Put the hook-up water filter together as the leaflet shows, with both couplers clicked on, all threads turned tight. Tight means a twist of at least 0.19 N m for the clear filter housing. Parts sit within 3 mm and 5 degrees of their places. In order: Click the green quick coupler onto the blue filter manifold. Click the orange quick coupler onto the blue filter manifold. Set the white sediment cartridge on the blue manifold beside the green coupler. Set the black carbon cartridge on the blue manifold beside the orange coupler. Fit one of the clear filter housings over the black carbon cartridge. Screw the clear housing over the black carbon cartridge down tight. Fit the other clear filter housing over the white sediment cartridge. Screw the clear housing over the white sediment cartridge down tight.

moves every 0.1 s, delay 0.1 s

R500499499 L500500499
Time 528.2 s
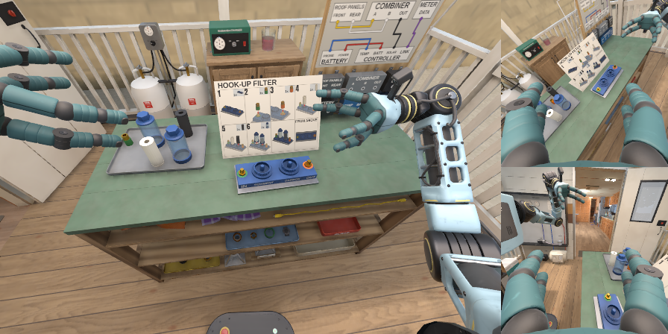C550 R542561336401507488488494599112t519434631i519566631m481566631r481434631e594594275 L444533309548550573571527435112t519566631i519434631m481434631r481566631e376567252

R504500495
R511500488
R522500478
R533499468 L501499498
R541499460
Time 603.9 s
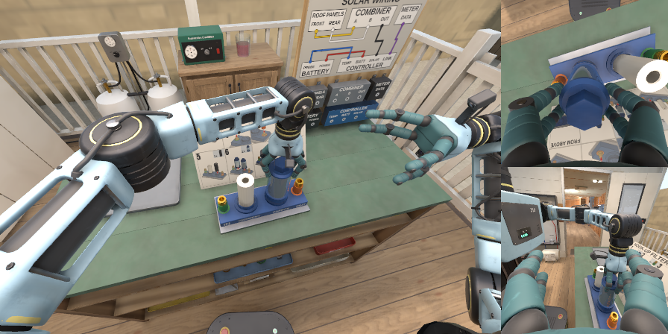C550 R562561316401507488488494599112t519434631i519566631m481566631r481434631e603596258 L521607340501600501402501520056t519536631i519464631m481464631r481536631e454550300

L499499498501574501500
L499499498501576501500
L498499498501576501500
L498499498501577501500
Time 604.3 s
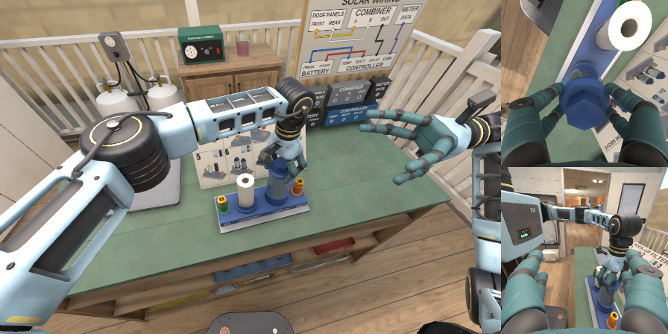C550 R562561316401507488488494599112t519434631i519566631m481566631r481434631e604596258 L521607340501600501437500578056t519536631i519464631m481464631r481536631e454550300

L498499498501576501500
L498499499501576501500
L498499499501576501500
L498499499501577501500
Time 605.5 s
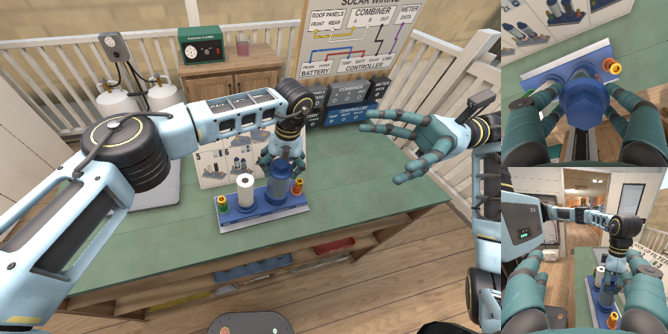C550 R562561316401507488488494599112t519434631i519566631m481566631r481434631e603596258 L521608340500600501595500468056t519536631i519464631m481464631r481536631e455550300

L499500499501577500500
L499500499501577500500
L499499499501577500500
L499499499500576500500
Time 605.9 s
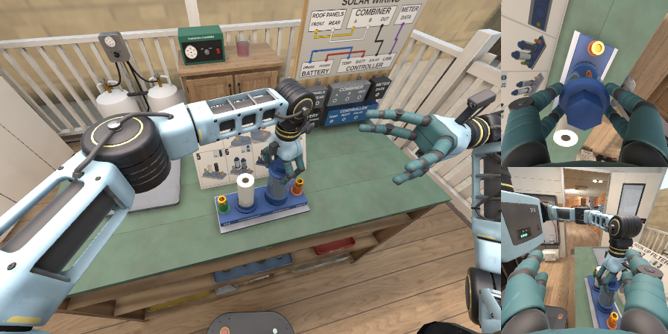C550 R562561316401507488488494599112t519434631i519566631m481566631r481434631e603596258 L521608340500600501540501408056t519536631i519464631m481464631r481536631e455551300

L499500499500576500500
L499500499501576501500
L499500499501573500500
L499499499501554500500
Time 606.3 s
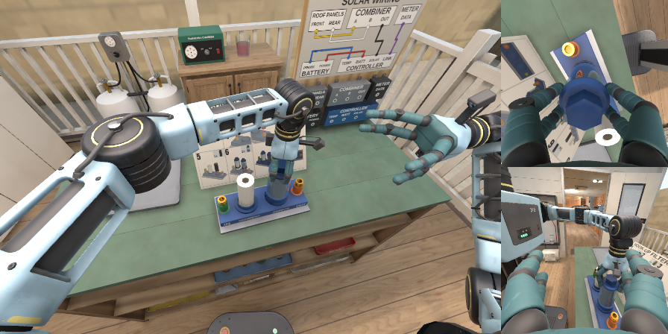C550 R562561316401507488488494599112t519434631i519566631m481566631r481434631e604596258 L521608340501600501470501405056t519536631i519464631m481464631r481536631e455551300

hold
hold
L499499499500504500500
hold
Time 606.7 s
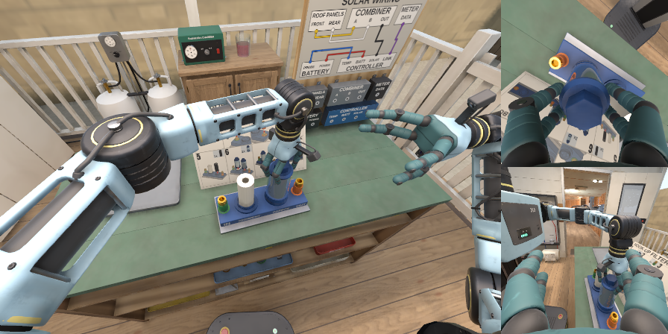C550 R562561316401507488488494599112t519434631i519566631m481566631r481434631e604596258 L521608340501600501430501429056t519536631i519464631m481464631r481536631e455551300

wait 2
Lt499492499i501512498m501513498r501487498
L499499499500499500500t500497500i500504500m500504500r500496500
L499499499500497500500t500501500i500499500m500499500r500501500
L499499498500493499500t500503500i500497500m500497500r500503500
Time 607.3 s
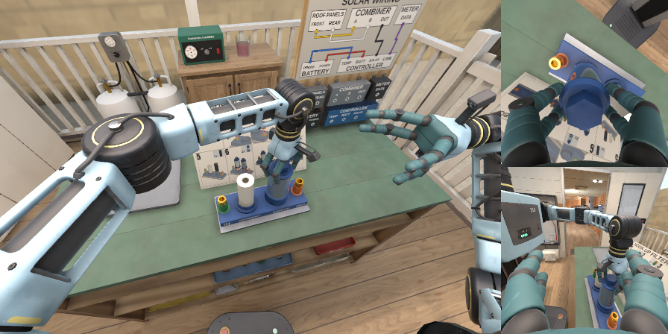C550 R562561316401507488488494599112t519434631i519566631m481566631r481434631e604596258 L521608340500600501430501429057t519537631i519463631m481463631r481537631e455551300

L499499498500479499500t500505500i500495500m500495500r500505500
L498499498500463499500t500505500i500495500m500495500r500505500
L498499499500446499500t500503500
L498500499500435499500
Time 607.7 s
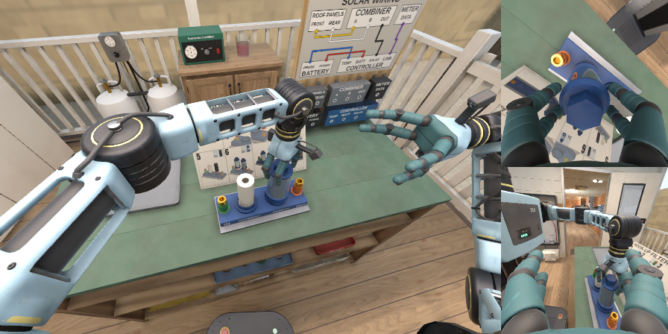C550 R562561316401507488488494599112t519434631i519566631m481566631r481434631e604596258 L521608340501600501443501418066t519541631i519459631m481459631r481541631e455551300

L499500499500429499500r500501500
L499500498500426499500
L499499498499424499500
L499499498499424499500
